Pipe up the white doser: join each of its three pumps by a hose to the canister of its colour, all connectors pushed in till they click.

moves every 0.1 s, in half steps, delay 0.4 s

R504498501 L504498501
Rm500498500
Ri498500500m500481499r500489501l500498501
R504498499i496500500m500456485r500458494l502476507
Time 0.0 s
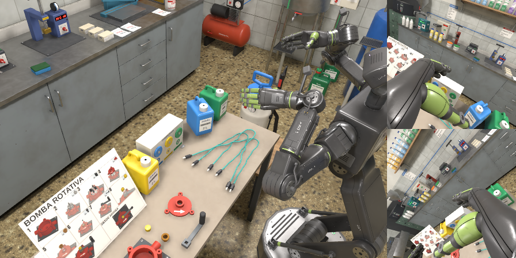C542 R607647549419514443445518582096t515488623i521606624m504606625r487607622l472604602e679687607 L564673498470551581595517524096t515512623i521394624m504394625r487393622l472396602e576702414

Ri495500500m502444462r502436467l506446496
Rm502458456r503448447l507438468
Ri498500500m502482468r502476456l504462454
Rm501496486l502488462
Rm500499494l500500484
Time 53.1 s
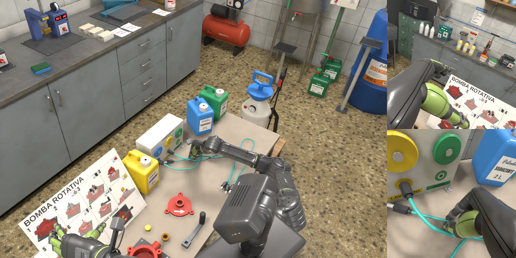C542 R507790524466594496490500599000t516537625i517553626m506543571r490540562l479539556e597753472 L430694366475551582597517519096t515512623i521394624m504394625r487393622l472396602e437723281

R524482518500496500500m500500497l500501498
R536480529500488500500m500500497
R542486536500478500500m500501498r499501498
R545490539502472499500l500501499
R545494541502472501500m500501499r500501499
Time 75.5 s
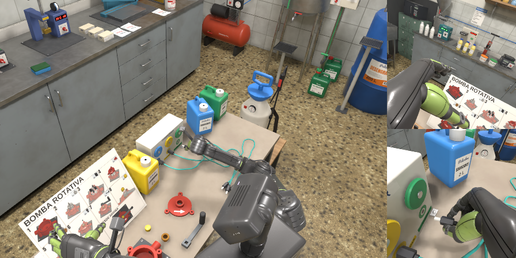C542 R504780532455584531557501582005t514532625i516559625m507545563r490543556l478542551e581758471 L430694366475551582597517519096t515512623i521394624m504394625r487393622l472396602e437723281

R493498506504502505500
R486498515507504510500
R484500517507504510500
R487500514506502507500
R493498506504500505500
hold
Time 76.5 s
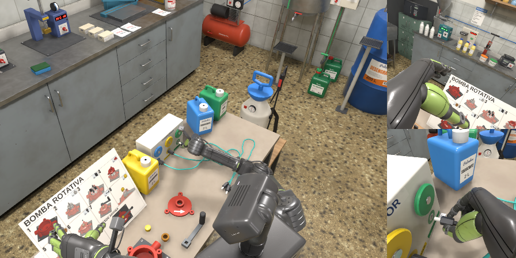C542 R500780536450579536559501581005t514532625i516559625m507545563r490543556l478542551e579759470 L430694366475551582597517519096t515512623i521394624m504394625r487393622l472396602e437723281

R498498507
R493496506
R493496506e490490503
R493498506
R493498506
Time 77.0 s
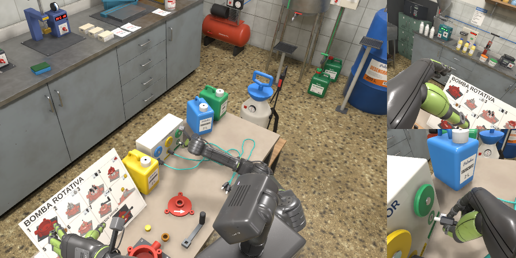C542 R500780537450579536559501581005t514532625i516559625m507545563r490543556l478542551e579759471 L430694366475551582597517519096t515512623i521394624m504394625r487393622l472396602e437723281

R490498503
R488498501
R486498502t505517495i503485495
R485498504t505520493i503482493
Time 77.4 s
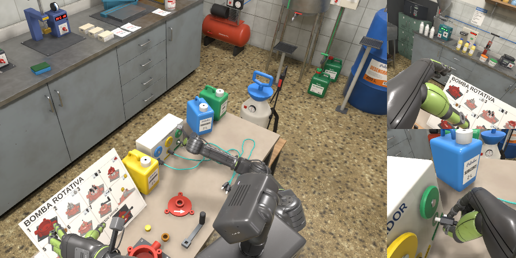C542 R498780538450579536559501581005t514532624i516559625m507545563r490543556l478542551e577758471 L430694366475551582597517519096t515512623i521394624m504394625r487393622l472396602e437723282

R485498504t507522492i504479491
R486498502t507524491i504476490
Rt507526490i504474488
Rt507527489i501472487
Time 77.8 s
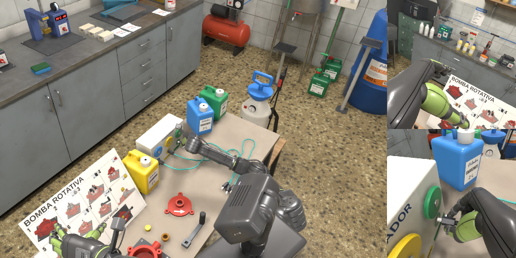C542 R497780539450579536559500581004t512533624i516559625m507545563r490543556l478542551e575757471 L430694366475551582597517519096t515512623i521394624m504394625r487393622l472396602e437723282

Rt508527489
Rt509527489i505473487
R494498500t507521493i503479491
R498498501t502507498i500492497
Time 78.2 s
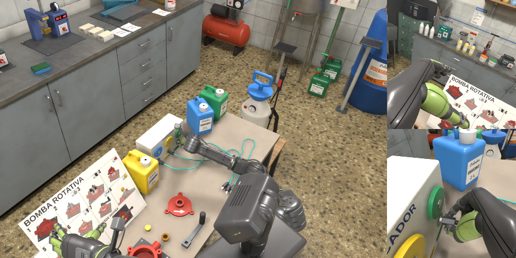C542 R496780539450579536559500581003t511534624i516559625m507545563r490543556l478542551e573757471 L430694366475551582597517519096t515512623i521394624m504394625r487393622l472396602e437723282

R504498501t500499500i500501500
R504498501t499497500i498503500
R506500498500502500500t500496500i499505500
R510500493500508500500t503494500i499507500m500499505r500498504l501498504
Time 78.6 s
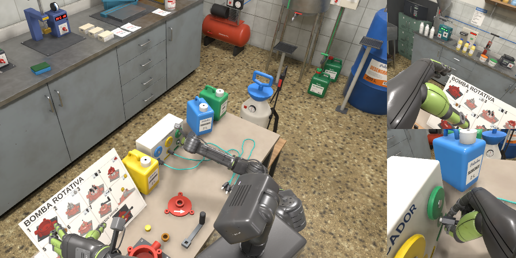C542 R496780539450579536559500581003t511534624i518559625m507545562r490543556l478542551e573757471 L430694366474551582597517519096t515512623i521394624m504394625r487393622l472396602e437723282

R517500487500514500500i499505500m500499506r500499503l500499503
R518502484500516500500t503498500m499500506r500498507l501498506
R516502485500514500500m499500506r500499504l500499503
R512502490500508500500m500500505r500500504l500500502
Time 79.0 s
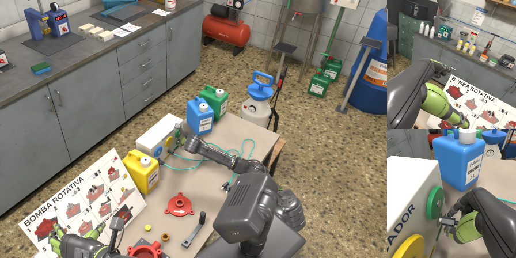C542 R496780539450579536559500581008t511531624i516562625m507545562r490543556l478542551e574757471 L429694366474551582597517519096t515512623i521394624m504394625r487393622l472396602e437723281

Rt501500500m500499504r500500502l500500502
Rm500500502r500500502
Rm500500502
Rr500500502l500500502
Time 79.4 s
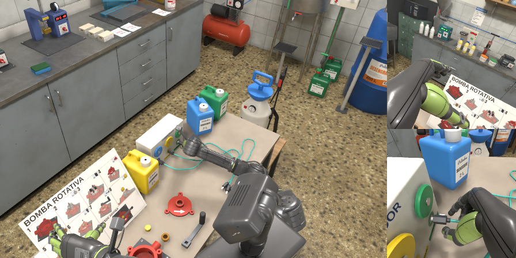C542 R500781536454579542568500573014t514527624i516567626m506544571r490541562l478540556e574759470 L430694366475551582597517519096t515512623i521394624m504394625r487393622l472396602e437723282

Rr500499501
R500498500t500504500i500495500r500499501l501499501
hold
Ri500495500
Rt500503500i500494500
Rt500503500i500494500
Rt500503500i500494500
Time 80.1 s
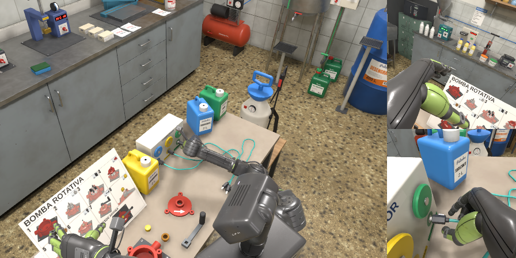C542 R500781536455579542568500573013t515527624i516566626m507544574r490540566l478539559e574759470 L430694366475551582597517519096t515512623i521394624m504394625r487393622l472396602e437723282

Rt500503500i501494500
Rt500504500i500498499
Rt501502499i501495498
Rt501507498i501491497m500500497r500500498l500501498
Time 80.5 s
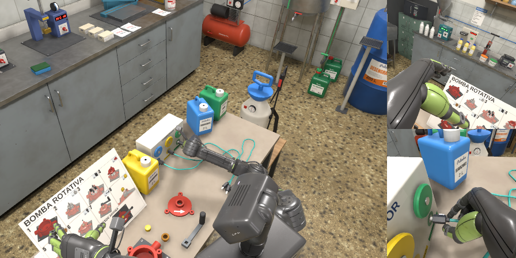C542 R500781536455579542568500573005t515532624i516559626m507544574r490540566l479539559e574759470 L430694366475551582597517519096t515512623i521394624m504394625r487393622l472396602e437723282

R500496500t501509497i502488496r500500497l500500497
R490496503t501510497m500500497l501500497
R478494504t502511497i502488496m500500497r500500497l501500497
R471494506t503512497i503486495m500500497r500500497
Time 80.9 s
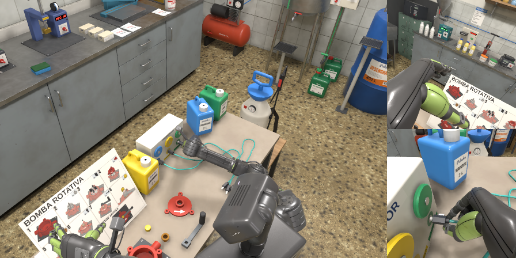C542 R500781536455579542568500573001t515534624i516557626m506544575r490540566l479539559e574759470 L430694366475551582597517519096t515512623i521394624m504394625r487393622l472396602e437723282

R467494508t504513496i503484494m500500497l500500498
R466496506t505514495i504480492m500500497r500500497l500500498
R464496504t506515495i504478491m500500497l500500498
R463494502m500500497r499501497l500501498
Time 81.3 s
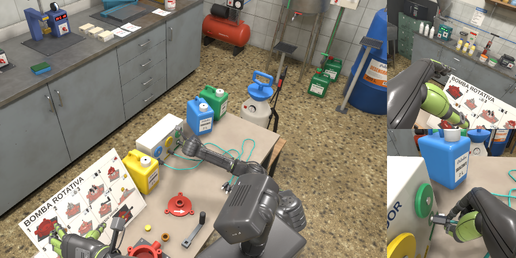C542 R500781536455579542569500573000t513535623i516555625m507544571r491540563l479539556e572759470 L430694366475551582597517519096t515512623i521394624m504394625r487393622l472396602e437723282

R471496500m500500497
R477498498
R479498500t513514496i505474490m500501498r500501499l500501499
hold
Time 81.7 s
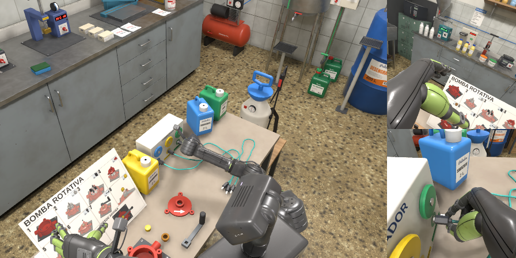C542 R498781537456579542570500572000t507539622i520559627m507544567r491540559l479539553e569758469 L431693366474551582597517519096t515512623i521394624m504394625r487393622l472396602e437723282

R479502500
Rm500500499r500501499l500501499
hold
hold
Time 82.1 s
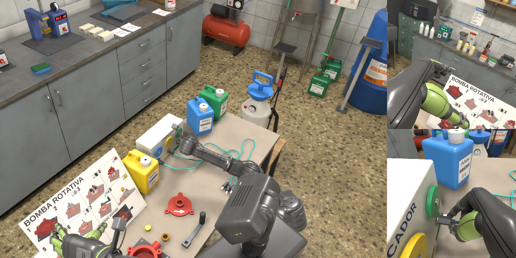C542 R497780538456579543569500572000t504539622i515560627m507544564r490541557l479540552e568758469 L431694366474551582597517519096t515512623i521394624m504394625r487393622l472396602e437723282

R474500503
R468500505
R470500505
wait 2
R499502496t514513497i505474490r500501500e518502505
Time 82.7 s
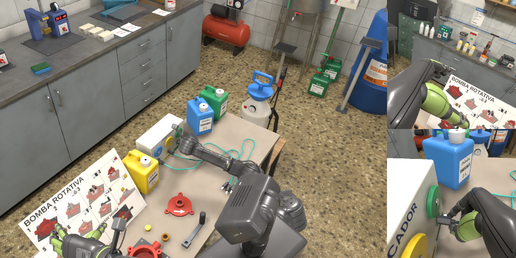C542 R496780538456579543569500572000t504539621i515560627m507545563r490542556l478542551e568757469 L431694365474551582597517519096t515512623i521394624m504394625r487393622l472396602e437723282

R520506490t513507499i503482493m500500502r500500501l500499501e544506508
R520506490t511496501i501497497m500500504r500499506l501498505e532508503
Rt508489502i499508499m500498508r500497506l500499506
R503498495501498504500t505489501i499511499m500499509r500499508l501498507
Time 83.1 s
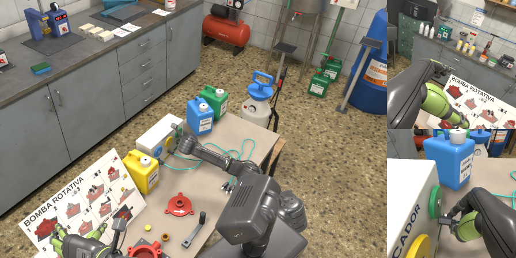C542 R496780538456579543570500572000t502540621i515560627m507545563r490542556l478542551e567757469 L431694365474551582597517519096t515512623i521394624m504394625r487393622l472396602e437723282

R500498500504496507500t503489501i499512500
R499502504509494510500t501496500i500505500m499500502
R494502508513492515500i500501500m499500502l500500501
R492500509514488519500r500500501
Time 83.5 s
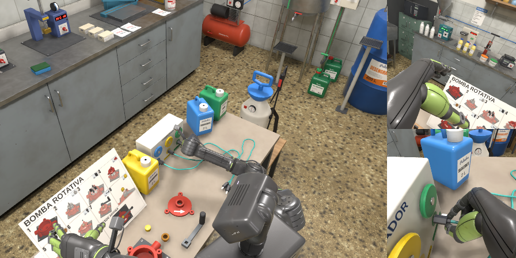C542 R498781537455579542568500573003t513534623i516559625m507544567r490541561l478540555e572758470 L429694366474551582597517519096t515512623i521394624m504394625r487393622l472396602e437723281

R494500508514488521500i500499500m500500501
R493500506514490519500t500501500
R495502506513490517500
R497500503
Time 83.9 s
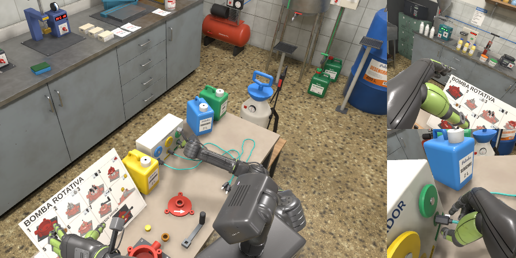C542 R497781538447572545565500576017t516525624i515569625m506543573r490541566l479539559e576760469 L430694366475551582597517519096t515512623i521394624m504394625r487393622l472396602e437723281

R498500501503498503500
hold
Rt500504500i500496500
hold
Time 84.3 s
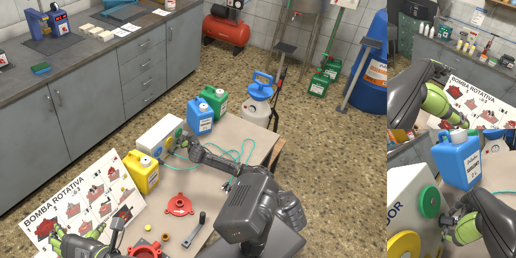C542 R495781540434559547558500581015t516525624i515569625m506543574r490540566l479539559e581764468 L430694366475551582597517519096t515512623i521394624m504394625r487393622l472396602e437723281

Rt499504500i500495500
Rt499503500i500495500
Rt499503500i500495500
Rt500503500i500495500
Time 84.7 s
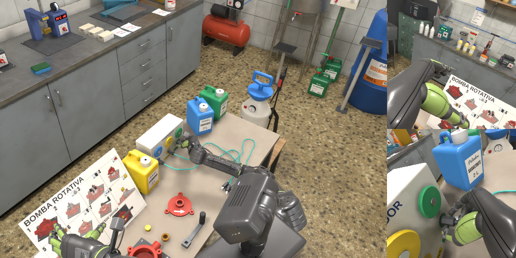C542 R495781540433558547557500582014t516526624i515568625m506543574r490540566l479539559e582764468 L430694366475551582597517519096t515512623i521394624m504394625r487393622l472396602e437723281

Rt500503500i500495500
Ri500496499
Rt501510497i502489496m500500498r500500498l500500499
Rt502517495i503483494m500500497r500500497l501500497
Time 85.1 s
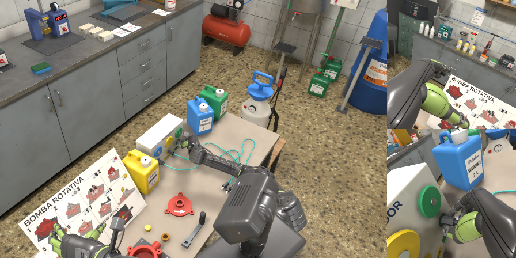C542 R495781540433558547557500582007t515531624i515562626m506543574r490540566l479539559e582764468 L430694366475551582597517519096t515512623i521394624m504394625r487393622l472396602e437723281

Rt502518494i503481493m500500497
Rm500500497r500500497l501501497
Rm500500497r500500497l501501498
Rm500500497l500501498
Rm500500497r500500497l500500498
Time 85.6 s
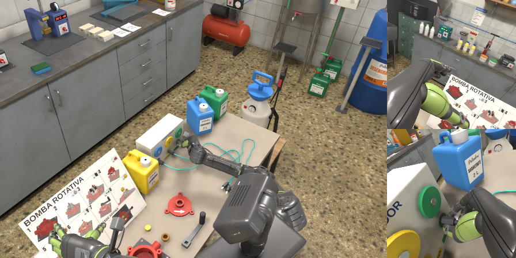C542 R495781540433558547557500582003t515533624i516559625m506543572r490541564l479539557e582764468 L430694366475551582597517519096t515512623i521394624m504394625r487393622l472396602e437723281

Rt502521492i504478491m500500497l500500498
Rt504533485i507467483m500500497r499500497l500501498
Rt505539480i508462477m500500497r499501498
R502498499m500500497l500501499
R506498498t505539479i508462477m500501498r500501498l500501499
R507498496i508461476m500501498r500501498
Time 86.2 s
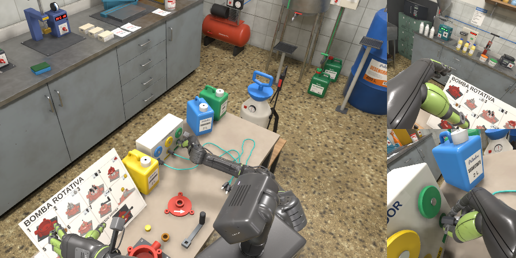C542 R495781540433558547557500582003t515533624i516559626m506544567r491541559l479540553e582764468 L430694366475551582597517519096t515512623i521394624m504394625r487393622l472396602e437723281

R511498495
R512498492
R514498492t505539479i508460476r500501499
R516498491
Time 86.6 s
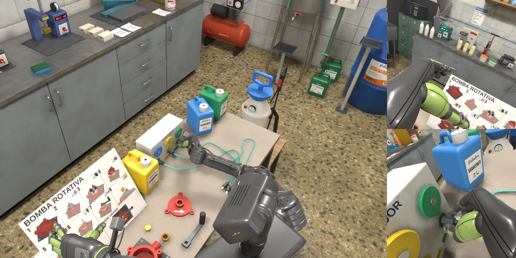C542 R495781540433558547557500582002t515534624i516558625m506544564r490541557l479541552e582764468 L430694366475551582597517519096t515512623i521394624m504394625r487393622l472396602e437723281

R518498491
hold
R517498493
hold
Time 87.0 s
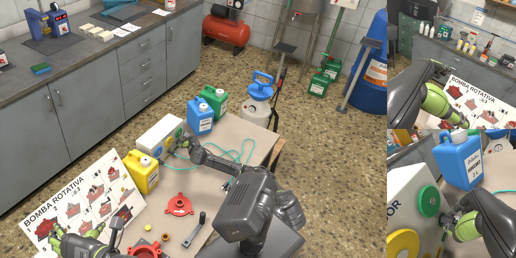C542 R495781539433558547557500582002t516535624i516559626m506545563r490542556l479542551e583765468 L429694366475551582597517519096t515512623i521394624m504394625r487393622l472396602e437723281

hold
R517498493
R519498492e513496502
R521498492
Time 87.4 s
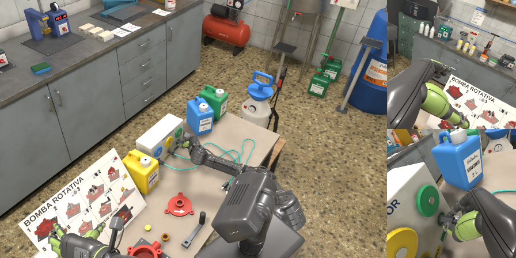C542 R496781539433557547557500582002t518535624i516560626m506545563r490543556l479542551e584765468 L429694366475551582597517519096t515512623i521394624m504394625r487393622l472396602e437723281

R517496495
hold
hold
hold
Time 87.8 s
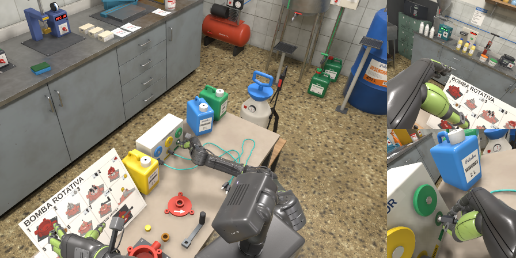C542 R497781538433558547557500582002t517535624i516560626m506545563r490543556l479542551e585764468 L430694366475551582597517519096t515512623i521394624m504394625r487393622l472396602e437723282

hold
hold
R521486486t503536482i508461478
R538474472t503532485i507465482
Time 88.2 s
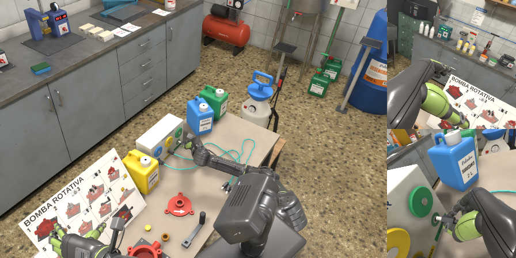C542 R499781537433558547557500582002t517535624i516560626m506545563r490543556l479542551e587764468 L430694366475551582597517519096t515512623i521394624m504394625r487393622l472396602e437723281

R545460460505494494500t502528488i506469485
R540452453511488486500t501526489i505471487e556476507
R520454455515482479500t501524491i505473489
R501460462516478477500t501523491i505474489
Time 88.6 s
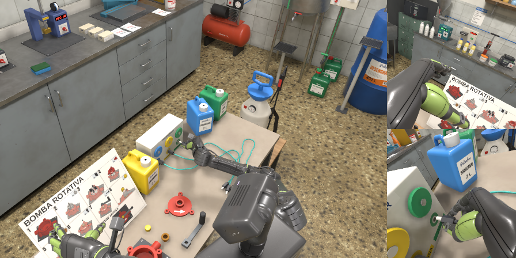C542 R500780536433558547557500582002t517535624i516560626m506545563r490543556l479542551e588764468 L430694366475551582597517519096t515512623i521394624m504394625r487393622l472396602e437723281

R490464467518478476500t501522492i504476490
R487464468518478476500
R489464468517478474500t501522492
R489464468517478474500i504477491
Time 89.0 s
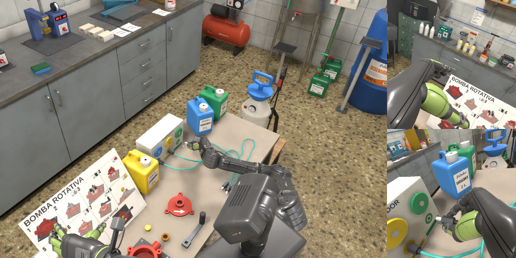C542 R507770525436562545548487587003t516534624i516559626m506545563r490543556l479542551e599760469 L430694366475551582597517519096t515512623i521394624m504394625r487393622l472396602e437723282

R488464466518478476500
R487466468518478476500t501521493i504478491
R487468470518478476500
R485466471518478476500e493474510
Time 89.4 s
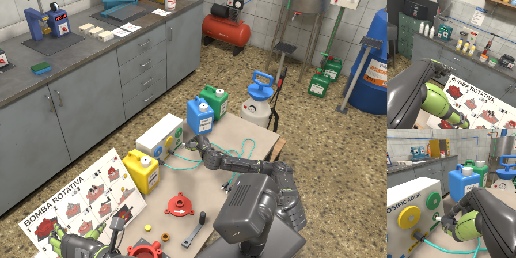C542 R504763518441568544529467590003t516534624i516559626m506545563r490543556l479542551e600756470 L430694366475551582597517519096t515512623i521394624m504394625r487393622l472396602e437723282

R483468470518478476500i489486494e495472512
R481468472518478476500
R480468473518478476500t509515495i492484493
R478470473518478476500i500478491
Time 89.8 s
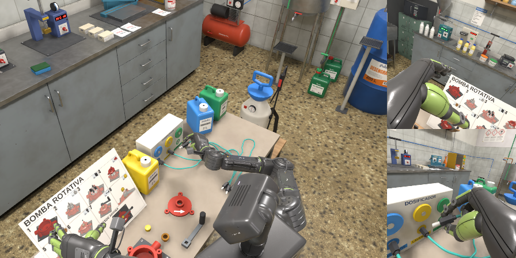C542 R501756512447573544506452587000t510537623i530553625m506545563r490543556l479542551e600752472 L430694366475551582597517519096t515512623i521394624m504394625r487393622l472396602e437723281

R476472476518478476500t507519493
R477474478518480476500
R477474478518480476500t504520493
R475474478518478476500
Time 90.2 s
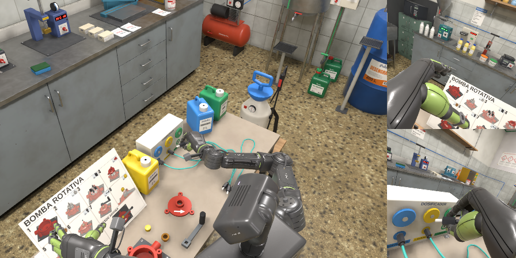C542 R497749505454576546482441579002t509535624i516559626m506545563r490543556l479542551e598747475 L430694366475551582597517519096t515512623i521394624m504394625r487393622l472396602e437723281

R471474479518478476500t503520493
R472476481518478476500e475468507
R470478482518478476500t502520493
R470478482518478476500
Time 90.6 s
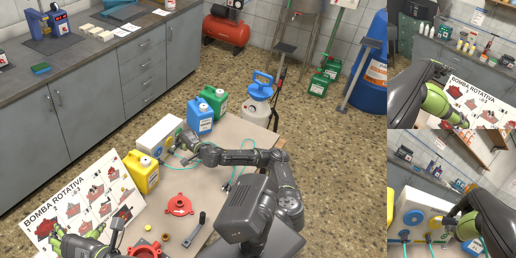C542 R492745501461578549462437568003t510533624i516558626m506545563r490543556l479542551e594742476 L430694366475551582597517519096t515512623i521394624m504394625r487393622l472396602e437723281

R468478482518478476500
R468478482518478476500
R468478484518480476500
R468480484518480476500
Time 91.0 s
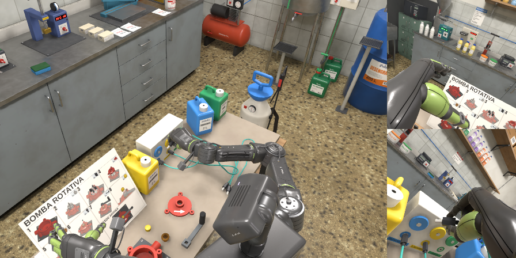C542 R485739497468578554437440549002t507534624i516558626m506545563r490543556l479542551e588736478 L430694366475551582597517519096t515512623i521394624m504394625r487393622l472396602e438723281

R468480484518478476500t505519494
R470480484517478474500
R470482482517478474500
R470484482518478476500t513520494
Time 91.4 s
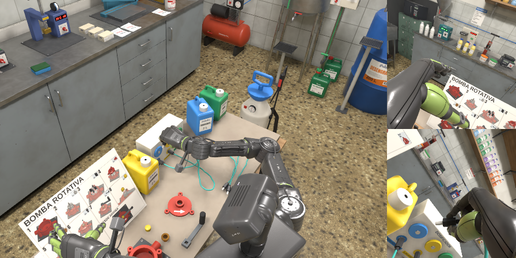C542 R477735494474576560420448530002t505534623i516557626m506545563r490543556l479542551e582730479 L430694366475551582597517519096t515512623i521394624m504394625r487393622l472396602e438723281

R472490481518478476500e471464494
R474494481518478476500
R475500480518478476500
R477506480516480477500
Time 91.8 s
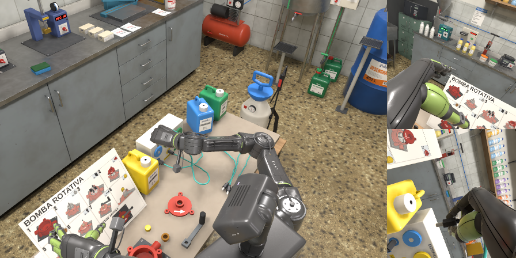C542 R470731490478572566408463510001t503534623i517556626m506545563r490543556l479542551e574723478 L430694366475551582597517519096t515512623i521394624m504394625r487393622l472396602e438723281

R479510479517480478500
R482514480515482479500
R487512483511484482500
R492508488509488487500
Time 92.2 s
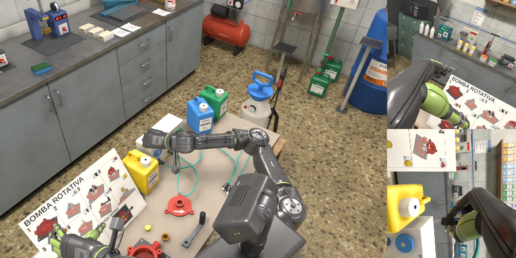C542 R463731486480567572402481490004t510532625i516557626m506545563r490543556l479542551e568717477 L430694366475551582597517519096t515512623i521394624m504394625r487393622l472396602e437723281

R498504492507494494500
hold
hold
hold
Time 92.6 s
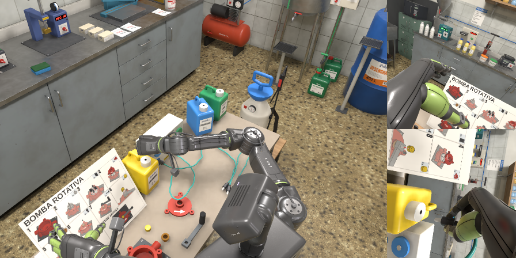C542 R459734482480562576403498476004t512532625i516557626m506545563r490543556l479542551e563714475 L429694366475551582597517519096t515512623i521394624m504394625r487393622l472396602e437723281

Rt503523492
hold
hold
hold
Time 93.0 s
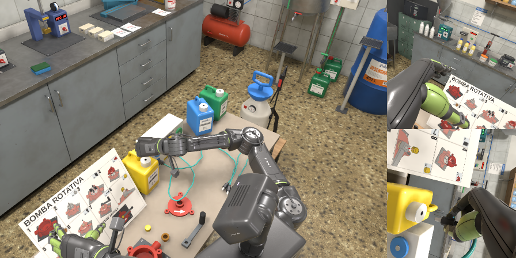C542 R458734482480561577403500475004t512532625i516557626m506545563r490543556l479542551e562714475 L430694366475551582597517519096t515512623i521394624m504394625r487393622l472396602e437723281

hold
hold
hold
hold
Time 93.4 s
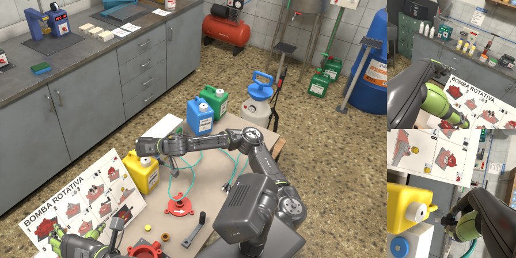C542 R458734482480561577403500475004t511532625i516557626m506545563r490543556l479542551e562714475 L430694366475551582597517519096t515512623i521394624m504394625r487393622l472396602e437723281

hold
hold
hold
hold
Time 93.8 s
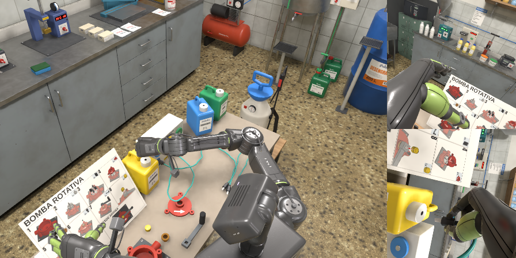C542 R458734482480561577403500475004t511532625i516557626m506545563r490543556l479542551e562714475 L430694366475551582597517519096t515512623i521394624m504394625r487393622l472396602e437723281

hold
Rt503522492i504479491
hold
hold
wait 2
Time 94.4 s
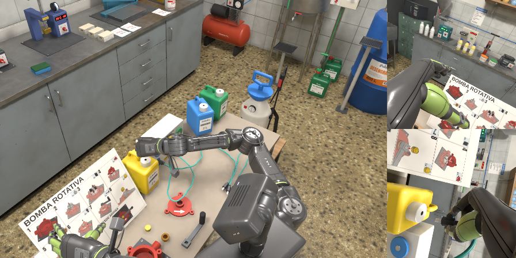C542 R458734482480561577403500475004t511532625i516557626m506545563r490543556l479542551e562714475 L430694366475551582597517519096t515512623i521394624m504394625r487393622l472396602e437723281

hold
hold
hold
hold
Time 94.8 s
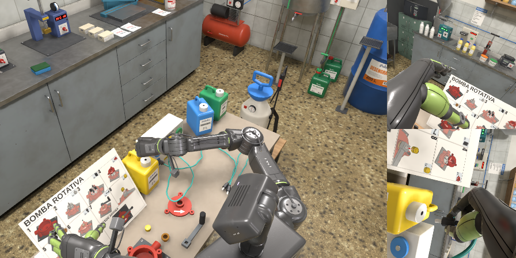C542 R458734482480561577403500475004t510532624i516557626m506545563r490543556l479542551e562714475 L430694366475551582597517519096t515512623i521394624m504394625r487393622l472396602e437723281

hold
hold
hold
hold
